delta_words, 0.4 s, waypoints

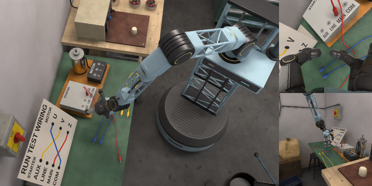R -164 1563 646, -54 82 18, 79 41 46, 23, tips 0 -24 157, 30 124 157, 0 22 160, -30 124 157. Base. Camera 1690, 6 90 44, 100 -6 0

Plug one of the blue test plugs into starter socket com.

R right 2 near 50 tipnear 22 cw 11 tipright 9 close 1t500499500i500500500m500500500r500500500 B500500499
